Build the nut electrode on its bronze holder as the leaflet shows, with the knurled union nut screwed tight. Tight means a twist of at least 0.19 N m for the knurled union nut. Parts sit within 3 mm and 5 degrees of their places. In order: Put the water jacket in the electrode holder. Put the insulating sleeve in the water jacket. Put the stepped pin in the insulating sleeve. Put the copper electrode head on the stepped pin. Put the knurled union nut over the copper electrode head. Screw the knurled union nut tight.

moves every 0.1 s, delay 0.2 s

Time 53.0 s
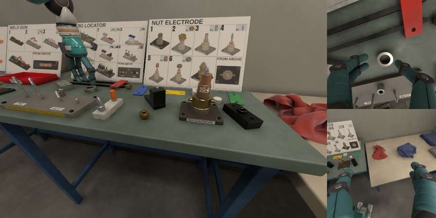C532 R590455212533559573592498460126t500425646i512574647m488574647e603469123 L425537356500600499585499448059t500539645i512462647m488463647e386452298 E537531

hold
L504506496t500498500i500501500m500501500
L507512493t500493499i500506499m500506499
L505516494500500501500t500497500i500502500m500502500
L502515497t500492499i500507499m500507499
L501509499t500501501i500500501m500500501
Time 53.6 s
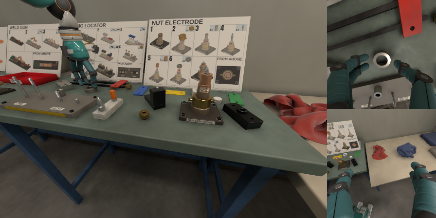C532 R590455212533559573592498460126t500425646i512574647m488574647e603469123 L427540354500600500585500448053t500535645i512465646m488465646e386452298 E537531

L500503500
hold
Lt500495500i500504500m500504500
Lt500495500i500505500m500506500
Lt500495500i500506500
Lt500495500i500505500m500506500
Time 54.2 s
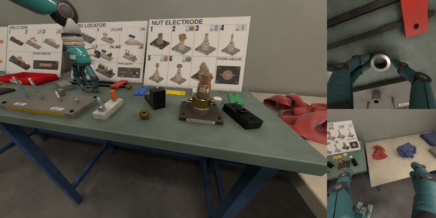C532 R590455212533559573592498460126t500425646i512574647m488574647e603469123 L427544354499600500585500448051t500534646i512466647m488467647e387454299 E537531

Lt500495500i500506500m500506500
Lt500494500i500506500m500506500
Lt500497499i500503499m500503499
Lt500490497i500507498m500507498
Lt500484494i500511496m500512496
Lt500482494i500512496m500513496
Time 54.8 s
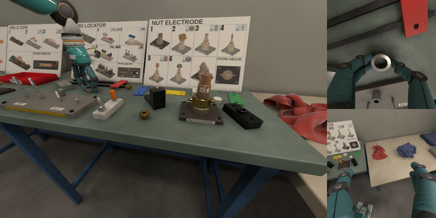C532 R590455212533559573592498460126t500425646i512574647m488574647e603469123 L427544354499600500585500448038t500528646i512473647m488473647e387454299 E537531

Li500513496m500514496
hold
hold
L500490500
L500479500
L502466499
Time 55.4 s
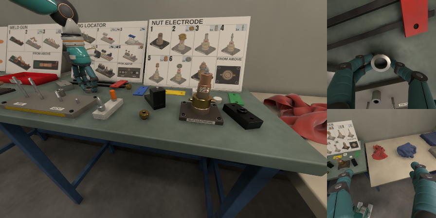C532 R590455212533559573592498460126t500425646i512574647m488574647e603469123 L427544354500600500585500448035t500526645i512474646m488474647e387454299 E537531

L504456498
L504450498
L506449498
L514453494
L524461490
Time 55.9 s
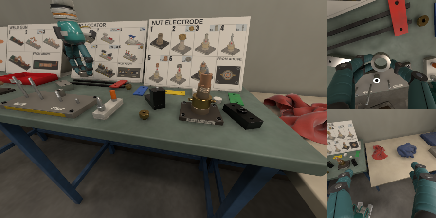C532 R590455212533559573592498460126t500425646i512574647m488574647e603469123 L428521353499600500585500448035t500526645i512474646m488474647e385446294 E537531

L535475486
L543488483
L547496481
L548499480
L548501480
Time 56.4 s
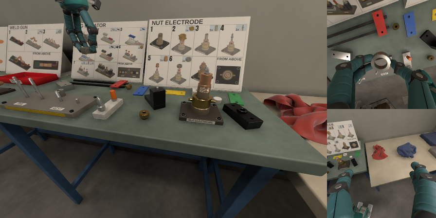C532 R590455212533559573592498460126t500425646i512574647m488574647e603469123 L443507347499600500585501448035t500526645i512474646m488474647e387448298 E537531

L548501480e526511523
L547500481
L547500481
L547501480499500499500
L547500481
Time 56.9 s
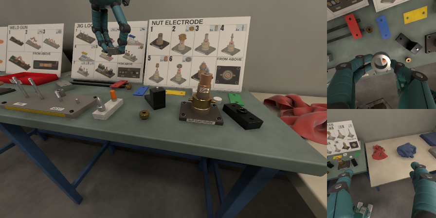C532 R590455212534559573591498460126t500425646i512574647m488574647e603469123 L469507336499600500585501448035t500526645i512474646m488474647e400454310 E537531

L548500481
L548501480
L548501480
L547500480e547503509
L547500481e547501506
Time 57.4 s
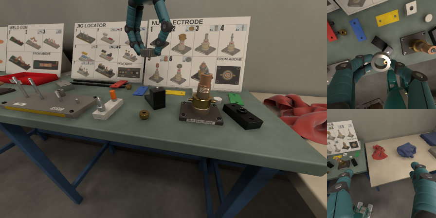C532 R590455212533559573591498460126t500425646i512574647m488574647e603469123 L495507326500600500585500448035t500526645i512474646m488474647e422461320 E537531

L547500481
L541501482
L535500485
L524504490
L514509494
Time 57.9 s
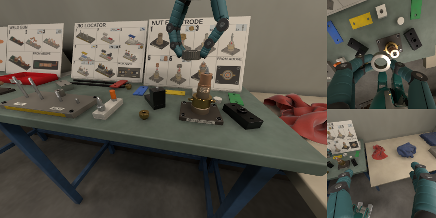C532 R590455212533559573591498460126t500425646i512574647m488574647e603469123 L520507315499600500585500447035t500526645i512474646m488474647e447462323 E537531

L507512497
L503512499
L500508500
hold
hold
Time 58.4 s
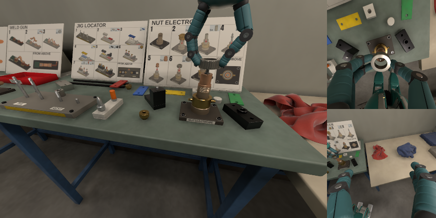C532 R590455212533559573592498460126t500425646i512574647m488574647e603469123 L528512312500600500585500448035t500526645i512474646m488474647e455465323 E537531

hold
L500501500
L500503500
L500505501
L500505501
L500505500
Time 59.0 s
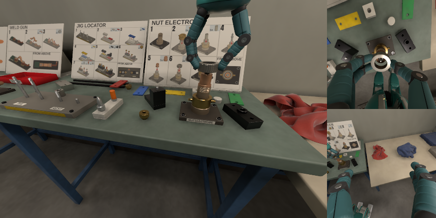C532 R590455212533559573592498460126t500425646i512574647m488574647e603469123 L528514312500600500585500448035t500526645i512474646m488474647e455466323 E537531

L500505500
L500505500
L500505500
L500505500
L500505500
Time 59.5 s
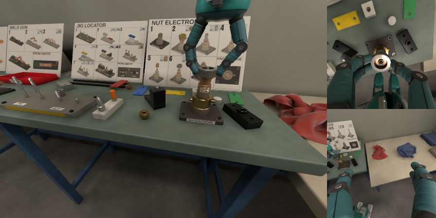C532 R590455212533559573592498460126t500425646i512574647m488574647e603469123 L528517312500600500585500447035t500526645i512474646m488474647e454467323 E537531

L500505500
L500505500
L500505500
L500505500
L500505500
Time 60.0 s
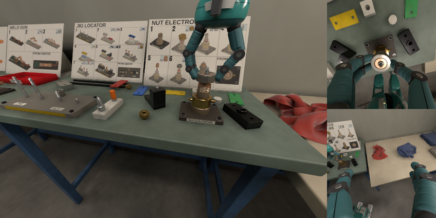C532 R590455212533559573592498460126t500425646i512574647m488574647e603469123 L528520312500600500585500447035t500526645i512474646m488474647e454469323 E537531

L500505500
L499506500
L499506500
L500504500
hold
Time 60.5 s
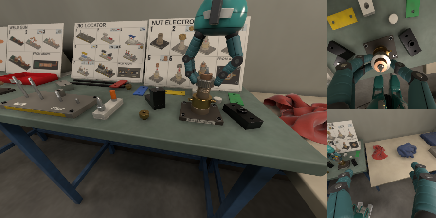C532 R590455212533559573592498460126t500425646i512574647m488574647e603469123 L528523312500600500585500447035t500526645i512474646m488474647e454470323 E537531

hold
L500502500500511500500t500481493i500514496m500516495
L499502500500523500500t500480493i500515496
L499502500500535500500
L499502500500544501500
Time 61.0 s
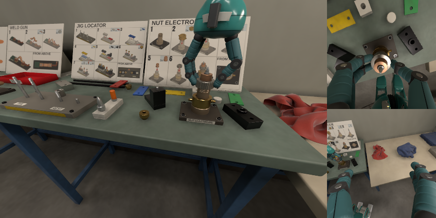C532 R590455212533559573592498460126t500425646i512574647m488574647e603469123 L528523312500600500579500438035t500526645i512474646m488475646e454471323 E537531

L499502500500548500500
L499502500500548500500
L499502500500548500500
L499502500500549500500
L499502500500549500500
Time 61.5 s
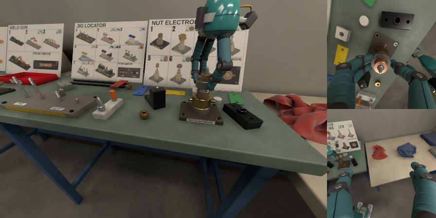C532 R590455212533559573592498460126t500425646i512574647m488574647e603469123 L528523312500600500509500400035t500526645i512474646m488475646e454471323 E537531

L499502500500548500500
L499502500500548500500
L499502500500549500500
L499502500500549501500
L499502500500547501500
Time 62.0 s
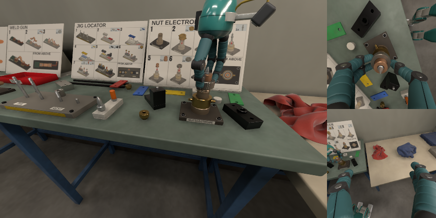C532 R590455212533559573592498460126t500425646i512574647m488574647e603469123 L527523312500600500427500432035t500526645i512474646m488474646e453471323 E537531

L499502500500539500500
L499502500500530500500t500485496i500511498m500513497
L499502500500518500500t500495499i500504499m500504499
L499502500500505500500t500501500i500499500m500499500
L499502499500491501500t500502500i500498500m500498500
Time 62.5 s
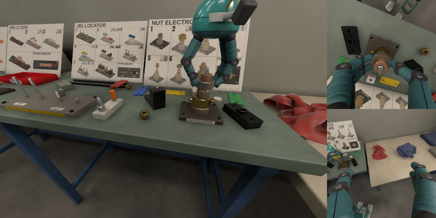C532 R590455212533559573592498460126t500425646i512574647m488574647e603469123 L527523312500600500400500496035t500526645i512474646m488474647e453471323 E537531

L500502499500478501500t500503500i500497500m500497500
L500501500500463500500t500504500i500497500m500497500
L500500500500452500500t500504500i500497500
L500500499500448500500m500498500
L501500499500447500500t500502500e501497500
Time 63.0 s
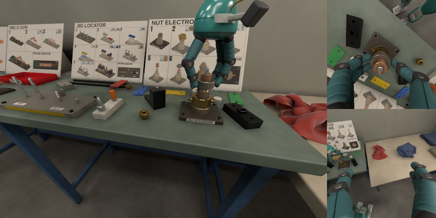C532 R590455212533559573592498460126t500425646i512574647m488574647e603469123 L527524312500600500410500457043t500530645i512470647m488470647e453471323 E537531

L501500500500447500500
L501500500500447500500
L501500499500446500500
L501500500500447500500
L501500501500447499500
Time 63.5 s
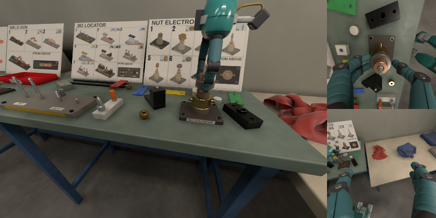C532 R590455212533559573592498460126t500425646i512574647m488574647e603469123 L527524312499600500487500401047t500532645i512468647m488468647e454470323 E537531

L500500501500447499500
L500500500500447500500
L500500500499446500500
L501500501499447500500
L500501501500446500500
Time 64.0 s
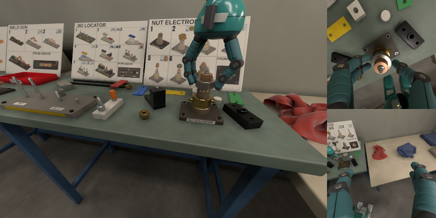C532 R590455212533559573592498460126t500425646i512574647m488574647e604469123 L528524312499600500577500436047t500533645i512468647m488468647e454471323 E537531

L500501500500447500500
L500500501500447500500
L500500501500447500500
L499500501500446500500
L499500501499446500500e499497500
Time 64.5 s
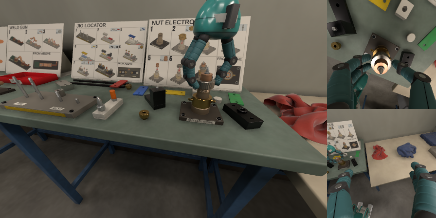C532 R590455212533559573592498460126t500425646i512574647m488574647e604469123 L528524312500600500591500540047t500533645i512468647m488468647e454472323 E537531

L499500500499447500500
L500500500500447500500
L500501500500447500500
L500500500500447500500
L499500500499447500500
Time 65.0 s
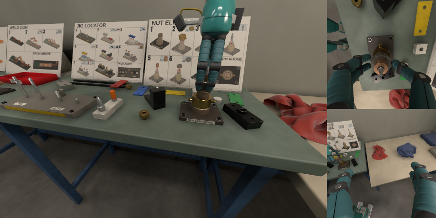C532 R590455212533559573592498460126t500425646i512574647m488574647e603469123 L527524313500600500524500597047t500533645i512468647m488468647e453471323 E537531

L499500500499447500500
L499500500500449500500t500496500i500504500m500504500
L500500499500458500500i500505500m500505500
L500500499500469500500t500495500m500505500
L500500499500484500500t500495500i500505500m500505500
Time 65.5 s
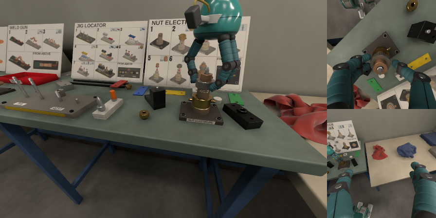C532 R590455212533559573592498460126t500425646i512574647m488574647e603469123 L527524313501600500434500575044t500531645i512470647m488470647e453471323 E537531

L500500500500495500500t500495500i500501500m500501500
Lt500496499i500503499m500504499
Lt500489497i500508498m500510498
L500500500500502500500t500482494i500514496m500516496
L500500500500511500500t500481493i500515496m500516495
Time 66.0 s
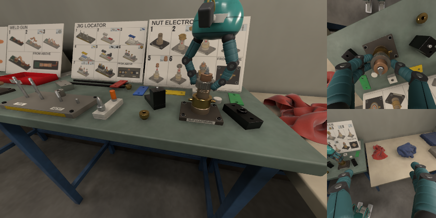C532 R590455212533559573592498460126t500425646i512574647m488574647e603469123 L527524312500600500419500559038t500527646i512473647m488472647e453472323 E537531

L500500501500523500500t500480493i500516496m500517495
L500500501500537500500
L500500501501547501500
L500500500501552501500
L501500500501554500500
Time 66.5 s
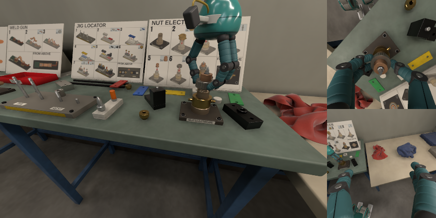C532 R590455212533559573592498460126t500425646i512574647m488574647e603469123 L527524313501600500451501587035t500526645i512474646m488473647e453472323 E537531

L501500500500553500500
L500500500501553500500
L500500500501553500500
L500500499501553501500
L500500499501554501500
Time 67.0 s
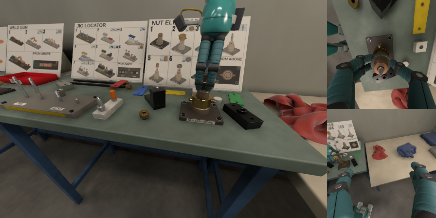C532 R590455212533559573592498460126t500425646i512574647m488574647e603469123 L528524313501600500547500588035t500526645i512474646m488474647e453471323 E537531

L500500499501554500500
L500500499501553500500
L500500499501553500500
L499500499500553500500
L499500499500554500500
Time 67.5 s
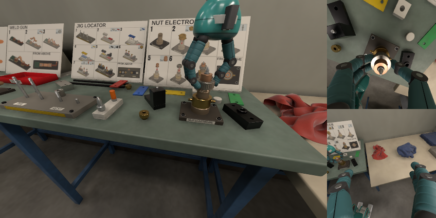C532 R590455212533559573592498460126t500425646i512574647m488574647e603469123 L528524312500600501600500507035t500526645i512475646m488474646e454471323 E537531

L499500499500554500500
L499500499501553500500
L499500499501553500500
L499500499500553500500
L498500499500554500500
